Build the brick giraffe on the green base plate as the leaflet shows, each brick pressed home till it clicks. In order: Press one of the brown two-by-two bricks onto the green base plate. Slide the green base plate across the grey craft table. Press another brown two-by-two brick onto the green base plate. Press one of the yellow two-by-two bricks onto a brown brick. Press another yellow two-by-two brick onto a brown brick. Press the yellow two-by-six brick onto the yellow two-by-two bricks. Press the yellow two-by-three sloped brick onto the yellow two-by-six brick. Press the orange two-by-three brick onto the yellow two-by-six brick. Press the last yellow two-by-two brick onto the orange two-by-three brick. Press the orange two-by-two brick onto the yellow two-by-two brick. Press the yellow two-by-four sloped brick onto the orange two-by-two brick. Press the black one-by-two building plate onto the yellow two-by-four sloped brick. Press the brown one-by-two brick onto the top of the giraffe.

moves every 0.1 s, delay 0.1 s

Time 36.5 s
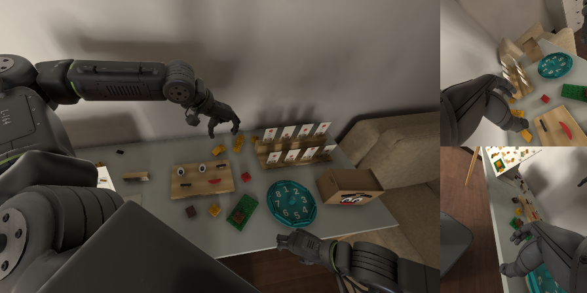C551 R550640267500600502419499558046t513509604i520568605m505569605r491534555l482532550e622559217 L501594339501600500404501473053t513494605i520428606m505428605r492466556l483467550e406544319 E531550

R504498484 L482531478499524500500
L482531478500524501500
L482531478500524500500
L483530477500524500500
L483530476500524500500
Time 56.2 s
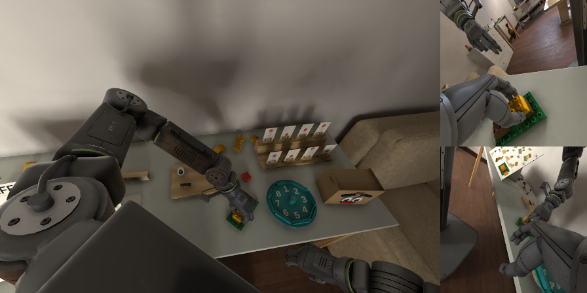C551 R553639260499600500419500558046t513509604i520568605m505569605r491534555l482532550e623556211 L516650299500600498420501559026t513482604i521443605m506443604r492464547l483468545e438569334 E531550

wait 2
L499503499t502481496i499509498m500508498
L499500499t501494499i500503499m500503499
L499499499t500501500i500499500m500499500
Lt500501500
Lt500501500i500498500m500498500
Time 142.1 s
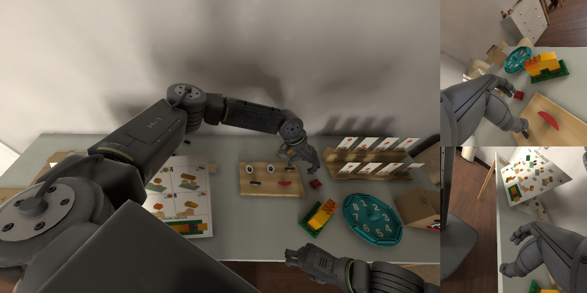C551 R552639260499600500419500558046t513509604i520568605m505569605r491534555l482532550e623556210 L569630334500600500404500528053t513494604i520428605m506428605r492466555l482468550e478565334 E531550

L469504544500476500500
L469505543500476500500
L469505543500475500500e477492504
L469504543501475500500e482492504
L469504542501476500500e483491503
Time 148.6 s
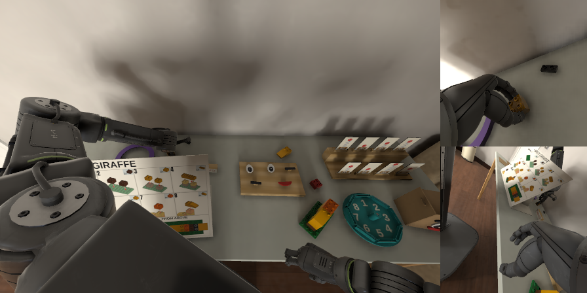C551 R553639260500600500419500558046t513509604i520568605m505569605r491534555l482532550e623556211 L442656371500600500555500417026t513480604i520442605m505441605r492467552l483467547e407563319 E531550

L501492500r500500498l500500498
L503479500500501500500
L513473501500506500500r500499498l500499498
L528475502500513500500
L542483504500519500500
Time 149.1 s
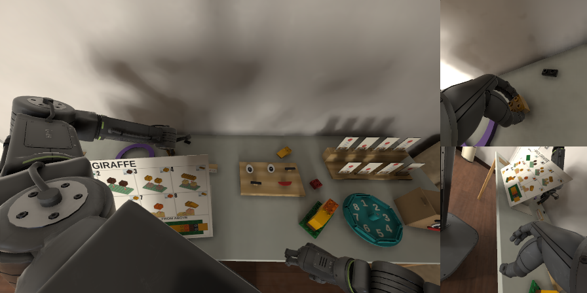C551 R553639260500600500419500558046t513509604i520568605m505569605r491534555l482532550e623556210 L444651371500600500554500416026t513480604i519442605m506441605r492467549l482467544e405562318 E531550

L551489505500522500500
L553492506500524500500r499499499l500499499
L553493506500524500500
L553493505500524500500
L553493505500524500500e524502516
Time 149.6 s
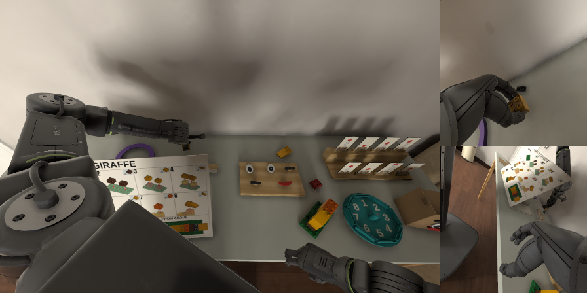C551 R553639260500600500419500558046t513509604i520568605m505569605r491534555l482532550e623556210 L463646374500600500525500403026t513480604i519442605m506441605r491465548l482465543e411563322 E531550

L553493505500524500500r500499499e525500516
L553493505500524500500e527500516
L553493506501524499500e527500515
L553493505500524499500
L552492506500524499500
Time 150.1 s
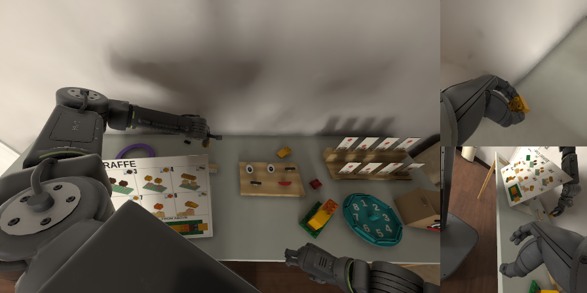C551 R553639260500600500419500558046t513509604i520568605m505569605r491534555l482532550e623556210 L486644376499600499490499400026t513480604i519442605m506441605r491464547l482465543e421563329 E531550

L552493505500524500500
L552492505501524500500
L552493504500524500500
L551493503500523499500e537496511
L550493500500523499500
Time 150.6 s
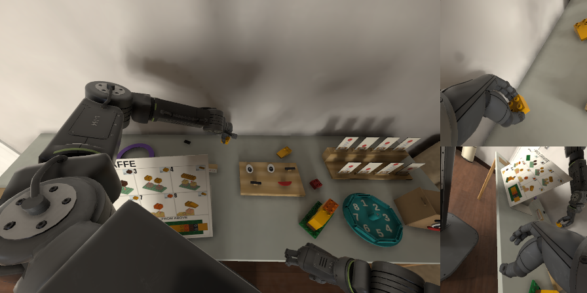C551 R553639260500600500419500558046t513509604i520568605m505569605r491534555l482532550e623556210 L508641379499600500456499410026t513480604i519442605m506441605r491464547l482465542e435563334 E531550

L549493496500524499500
L547492492500524499500
L544492489500524499500
L543492485501524499500
L541493481500524500500e531494502
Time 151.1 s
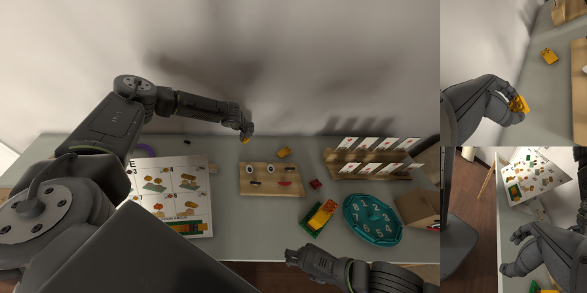C551 R552639260499600500419500558046t513509604i520568605m505569605r491534555l482532550e623556210 L529639377499600499428499431026t513480604i519442605m506441605r491464547l482465542e449561337 E531550

L539493476500524500500e529494501
L537493472500523500500
L536493469500523499500
L534493464500524499500
L532493461500524500500
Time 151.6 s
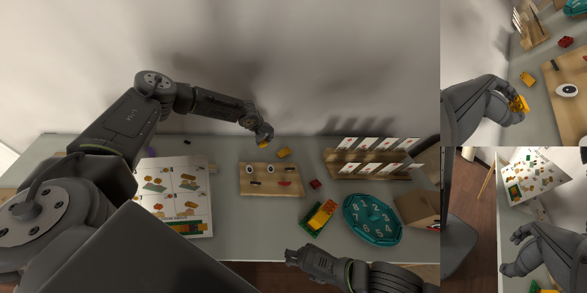C551 R552639260499600500419500558046t513509604i520568605m505569605r491534555l482532550e623556210 L546636368499600500409499459026t513480604i519442605m506441605r491464547l482465542e460560338 E531550

L530493458500524500500
L529493456500524500500
L529493455499524500500e523505496
L529493455499524499500e524507495
L529493455499524499500e527506494
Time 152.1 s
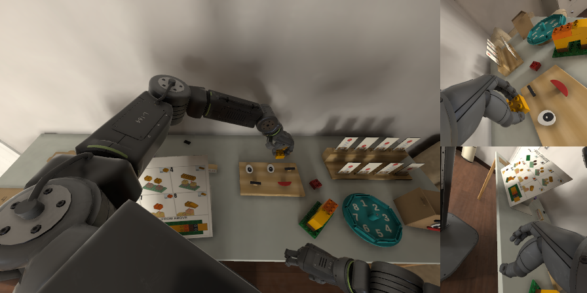C551 R552639260499600500419500558046t513509604i520568605m505569605r491534555l482532550e623556210 L559633351499600500400499493026t513480604i519442605m506441605r491464547l482465542e469562337 E531550

L529493455499524499500t501477493
L529493455500524500500
L529493455500524500500
L529494455500524500500
L528494455499524500500
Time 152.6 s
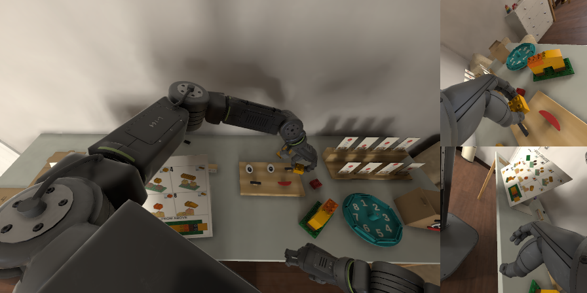C551 R552639260499600500419500558046t513509604i520568605m505569605r491534555l482532550e623556210 L572630332499600500404499529026t512480604i519442605m506441605r491464547l482465542e480564333 E531550

L529493456499524500500
L528493456499523499500e539505479
L529493456500523499500
L528495456500523499500
L523502462500520499500
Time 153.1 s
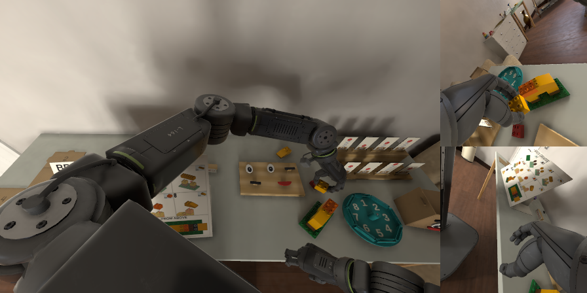C551 R552639260499600500419500558046t513509604i520568605m505569605r491534555l482532550e623556210 L585628313499600499420500560026t512480604i519442605m506441605r491464547l482465542e496567325 E531550

L515514474500513500500
L507518487500507500500
L502513495
hold
hold
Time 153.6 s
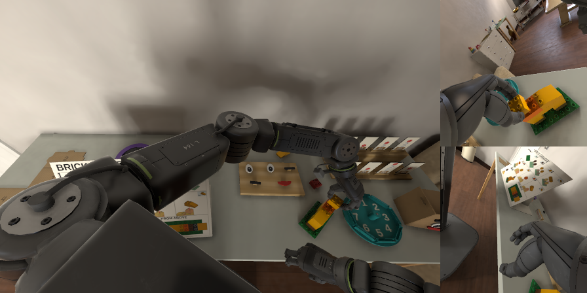C551 R552639260499600500419500558046t513509604i520568605m505569605r491534555l482532550e623556211 L592632303499600499433500574026t512480604i519442605m506441605r491464547l482465542e506572316 E531550

hold
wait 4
L498499500
L497499500
hold
L497499500
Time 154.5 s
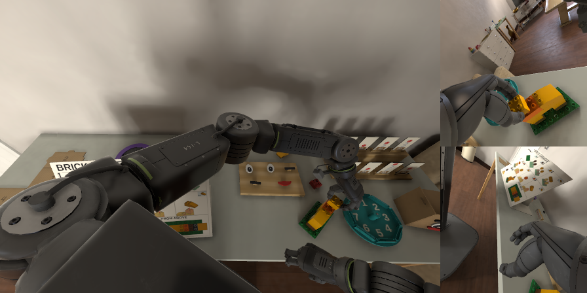C551 R552639260499600500419500558046t513509604i520568605m505569605r491534555l482532550e623556211 L591633303499600499433500574026t512480604i519442605m506441605r491464547l482465542e506572316 E531550

Lt503477493i499513497m499511497
hold
hold
Ll501501502
hold
Ll501501502
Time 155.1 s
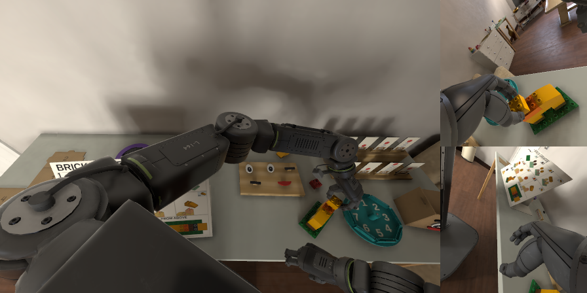C551 R552639260499600500419500558046t513509604i520568605m505569605r491534555l482532550e623556210 L591633303499600499433500574026t512480604i520442606m505441605r491464547l482466543e506572316 E531550

Ll501502502
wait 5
L499501500500499499500
L499503500500498498500
hold
hold
L499501499
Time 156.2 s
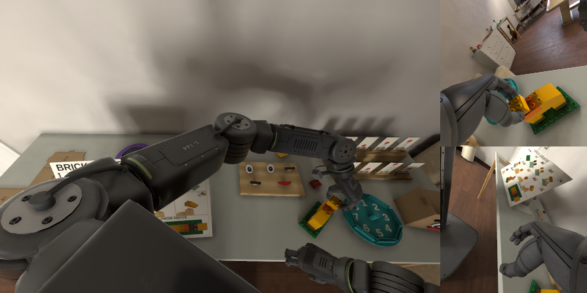C551 R552639260499600500419500558046t513509604i520568605m505569605r491534555l482532550e623556210 L591634303501600499432501573026t512480604i520442606m505441605r491464547l483468545e505573316 E531550

L499502499
L499502499
L498502500
L498501500
hold
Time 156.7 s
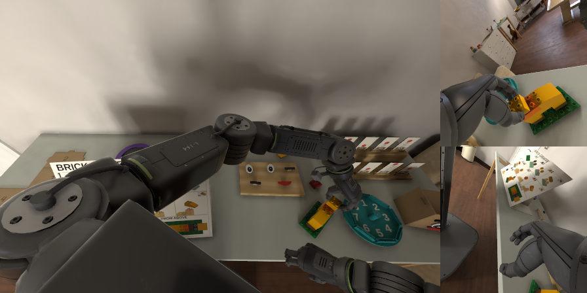C551 R552639260499600500419500558046t513509604i520568605m505569605r491534555l482532550e623556211 L592634303501600499432501573026t512481604i520442606m505441605r491464547l483468545e506573316 E531550

hold
L498502500
L498504500
L498506499
L499507499
L499508500
L499508500
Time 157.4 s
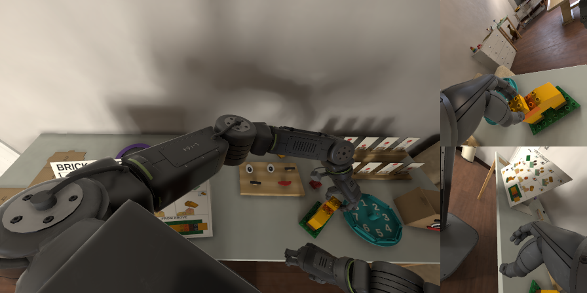C551 R552639260499600500419500558046t513509604i520568605m505569605r491534555l482532550e623556211 L592635303501600499432501573026t512481604i520442606m505442605r491464547l483468545e506574316 E531550

hold
hold
hold
L498503500t501488498i499506499m500505499
L498499500t500499500i500500501m500500501
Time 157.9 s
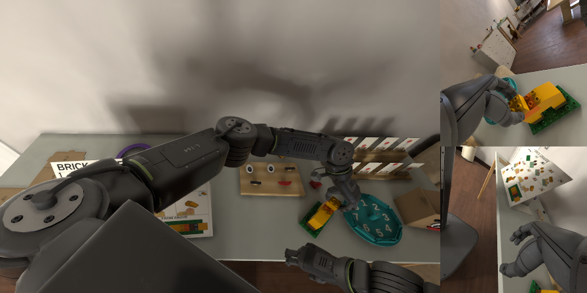C551 R553639260499600500419500558046t513509604i520568605m505569605r491534555l482532550e623556211 L592636303501600499432501573026t512481604i520443605m505442605r491464547l483468545e507574316 E531550

L498498500t500501500i500499500m500499500
Lt500501500i500499500m500498500
Lt500502499i500498499m500498499
Lt500502500i500497500m500497500
Lt500507500i500491500m500492500r500500502l500500501
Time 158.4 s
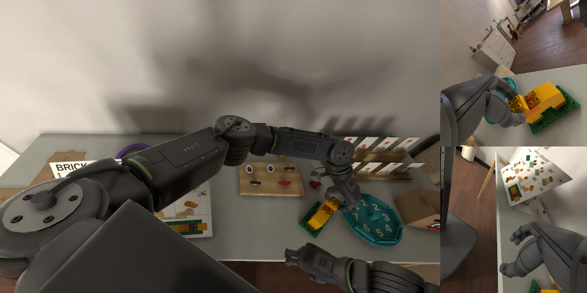C551 R552639260499600500419500558046t513509604i520568605m505569605r491534555l482532550e623556210 L591635303501600499432501573032t512484604i520440606m505439605r491464547l483468545e506574316 E531550

Lr500501503l500500503
Lt501505500r500502506l500500502
hold
Lr500500503l500500501
Lr500500502
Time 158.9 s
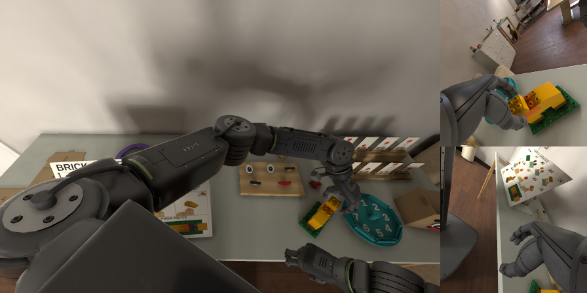C551 R552639260499600500419500558046t513509604i520568605m505569605r491534555l482532550e623556210 L591635303501600499432501573046t513490604i520431606m505431605r492466553l482468548e506574316 E531550

L498492499t500504500i500496499m500496500r500500502
L498480500l500500501
L490468503i500497500e490480516
L477461510r500500501l500499501e476476526
L461468517500499500500e461478534
L448483523e450489534
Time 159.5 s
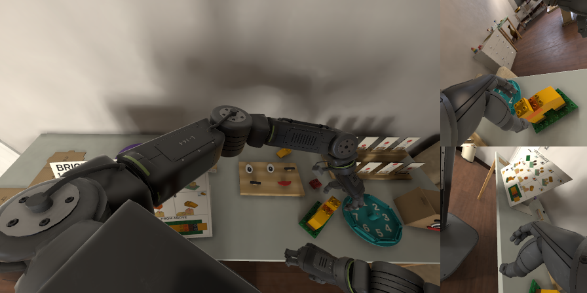C551 R552639260499600500419500558046t513509604i520568605m505569605r491534555l482532550e622556211 L589627304501600500432501573054t513494604i520428605m505428605r492466555l482468549e502569321 E531550

L441499526499498500500e444496531
L438507528
L437510528
L437510528500499501500
L436510528500499501500e441503511
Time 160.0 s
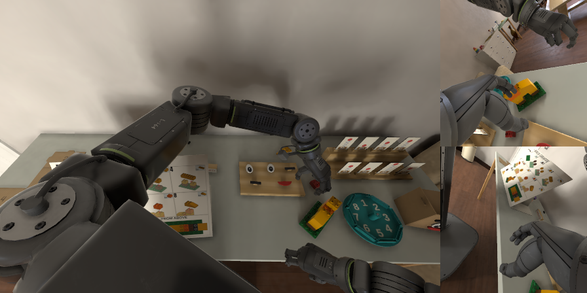C551 R552639260499600500419500558046t513509604i520568605m505569605r491534555l482532550e623556210 L566624315502600499430502571054t513494604i520428606m505428605r492466555l482467550e479566334 E531550

L436510528500498501500e442502507
L436510527e444499504
L436511526499498501500
L435511524
L435511522500499501500
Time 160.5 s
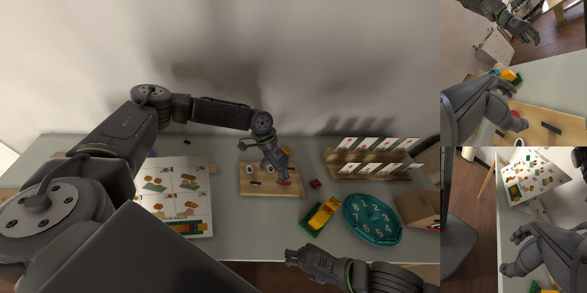C551 R552639260499600500419500558046t513509604i520568605m505569605r491534555l482532550e623556210 L540629327501600500428501570054t513494604i520428606m505428605r492466555l482467550e454567337 E531550

L434510520500499501500
L435510519e449495488
L434510518500498501500
L434510516
L434510514500498500500
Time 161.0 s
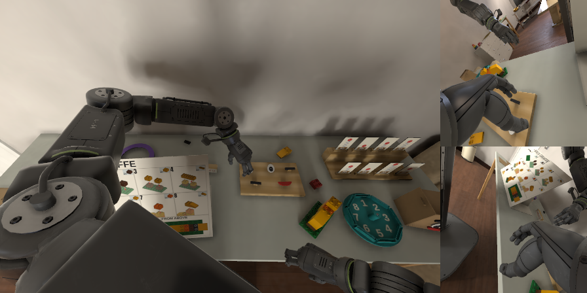C551 R552639260499600500419500558046t513509604i520568605m505569605r491534555l482532550e623556210 L513633336501600500427501568054t513494604i520428606m505428605r492466555l482467550e431566333 E531550

L434510512
L434510511500499500500
L433510509500499501500
L433510508500498501500
L433509508
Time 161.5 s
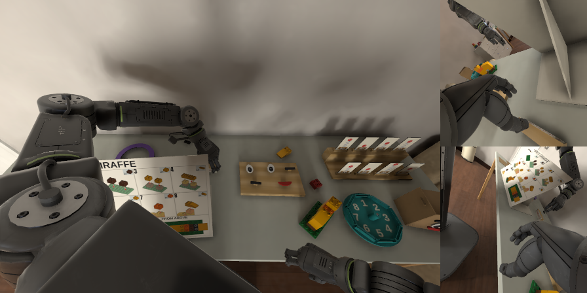C551 R553639260499600500419500558046t513509604i520568605m505569605r491534555l482532550e623556210 L485638342501600500425501567054t513494604i520428606m505428605r492466555l482467550e413564323 E531550

L434509508500498501500
L434510508
L434510507
L434510507500499501500
L443512506
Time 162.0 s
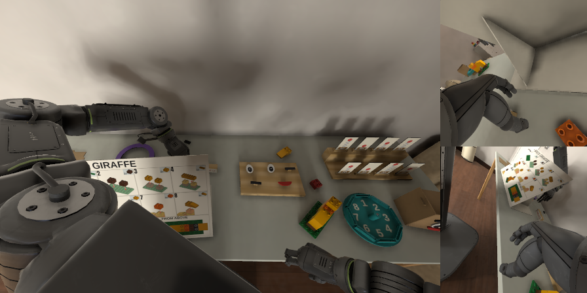C551 R553639260499600500419500558046t513509604i520568605m505569605r491534555l482532550e623556211 L457642346501600500424501565054t513494604i520428606m505428605r492466555l482467550e401560314 E531550

L460516504
L478516502500499500500
L491511500
hold
hold
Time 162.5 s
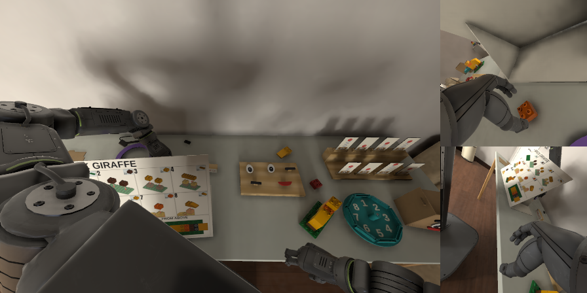C551 R553639260500600500419500558046t513509604i520568605m505569605r491534555l482532550e624556211 L440648348501600499423501564054t513494604i520428606m505428605r492466555l482467550e399561312 E531550

hold
hold
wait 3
L502499499
hold
L502499499
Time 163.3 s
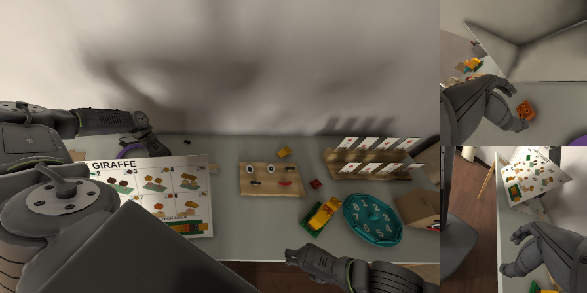C551 R553639260500600500419500558046t513509604i520568605m505569605r491534555l482532550e623556211 L440649348500600500423501564054t513494604i520428606m505428605r492466555l482467550e399561312 E531550

hold
hold
hold
L499507500t500494500i500504500m500505500
L497515502501499501500e507505507
L497520502i500504500m500505500
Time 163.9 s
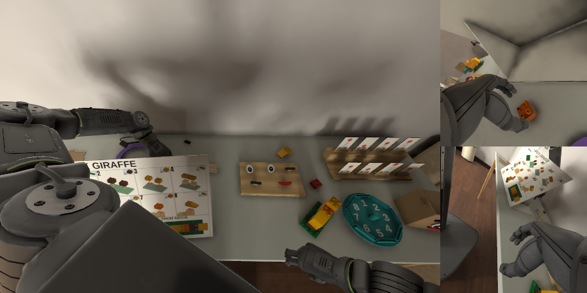C551 R553639260500600500419500558046t513509604i520568605m505569605r491534555l482532550e623556211 L441649348501600500423501564052t513493604i520428606m505428605r492466555l482467550e400561312 E531550

L498519502t500496500i500504500m500505500
L500513500t500496500i500505500m500505500
L500507499t500496500i500505500m500505500
Lt500496500i500506500m500505500
Lt500496500i500506500m500505500
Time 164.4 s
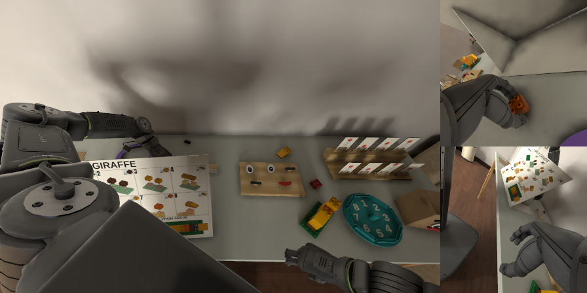C551 R553639260500600500419500558046t513509604i520568605m505569605r491534555l482532550e623556210 L440656348500600500422500563037t513486604i520436606m505437605r492466555l482467550e403564315 E531550

Lt500496500i500506500m500505500
Lt500496500i500506500m500505500
Lt500499500i500502500m500501500
Lt501490498i499505498m500504498r500500499
L500499499t501481495i499509497m500507497r500500497l501500498
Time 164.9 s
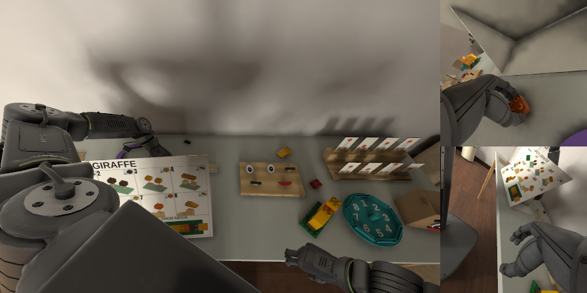C551 R553639260500600500419500558046t513509604i520568605m505569605r491534555l482532550e623556211 L440656348500600500422499563029t513484605i520442606m505442606r492466555l482467550e403564315 E531550

Lt502475492i499512496m500510496
hold
Lt502476493i498513497m499512496r500500498l501500498
Lm499512496r500500498
Lr500500498l500500498
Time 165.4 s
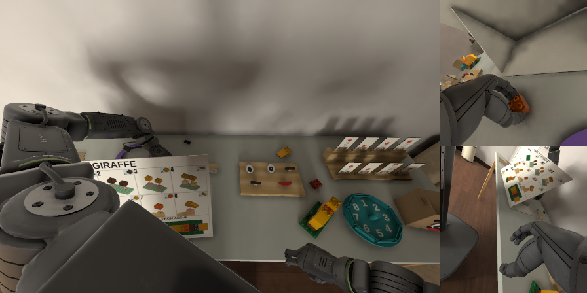C551 R553639260500600500419500558046t513509604i520568605m505569605r491534555l482532550e623556211 L440656348500600500422499563026t513481604i520443605m505442605r492466552l483467547e403564315 E531550

hold
Lm500511496r500500498l500500498
L501492499
L503480499
L514470498i499513496r500499498l500499499
L532467498
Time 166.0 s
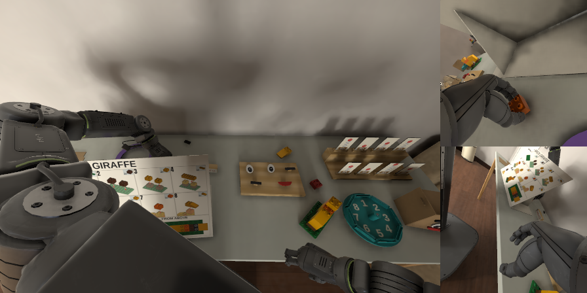C551 R553639260500600500419500558046t513509604i520568605m505569605r491534555l482532550e623556210 L441653348500600500422499563026t513481604i520443606m505443605r492466549l482467544e402563314 E531550

L549470497
L559473498
L563476498
L564477498
L564477497e524503521
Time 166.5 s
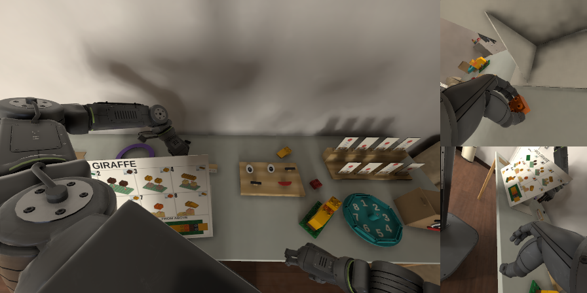C551 R553639260500600500419500558046t513509604i520568605m505569605r491534555l482532550e623556211 L462641348499600500422499563026t512482604i520443606m505443605r492465548l482466544e403561316 E531550

L564477497e528503523
L564477497e530501523
L563478497
L557479498t503476492r500499499l500499499
L547483498
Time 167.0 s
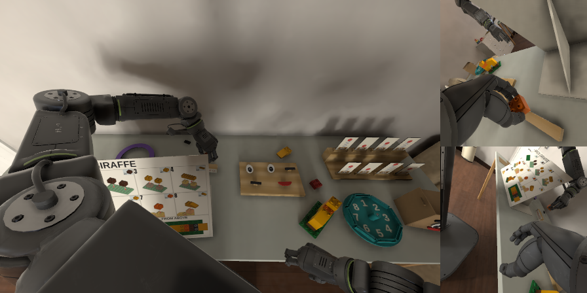C551 R553639260500600500419500558046t513509604i520568605m505569605r491534555l482532550e623556211 L489632347499600500422499563026t512482604i520443606m505443605r492465548l482466544e414562325 E531550

L532488498
L517493498
hold
hold
hold
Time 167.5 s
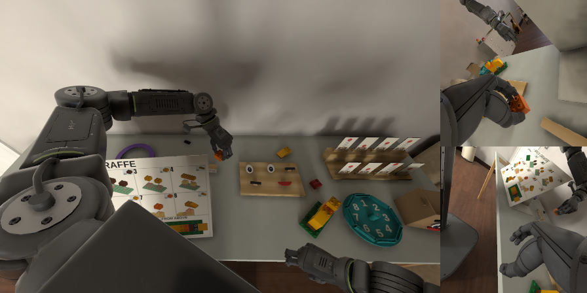C551 R552639260499600500419500558046t513509604i520568605m505569605r491534555l482532550e623556210 L500628347500600500422500563026t513481604i520443606m505443605r492465547l482465543e422563329 E531550

hold
hold
hold
L499500499
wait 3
B501497498
Lt504476493r499499500 B503487493
L500499499 B507472486
B510458479
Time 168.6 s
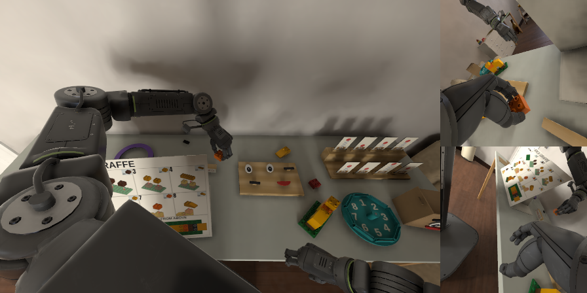C551 R553639260500600499419500558046t513509604i520568605m505569605r491534555l482532550e625556210 L500628347500600500422500563026t513482604i521443606m505443605r492464547l482465543e424563329 E531550

B512448474
B513442470
B513441469
B513444471
B512450475
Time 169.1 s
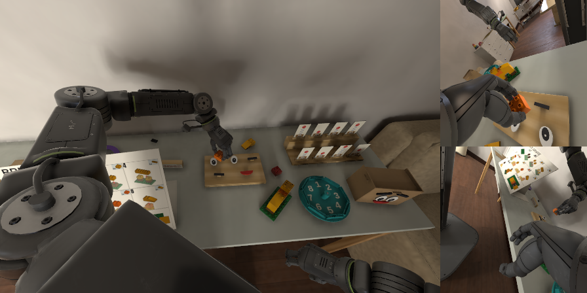C551 R552639260499600500419500558046t513509604i520568605m505569605r491534555l482532550e622556210 L499628347500600500422500563026t514482604i520443606m505443605r491464547l482465543e421563329 E531550

B509460480
B506473486
B503488493
hold
hold
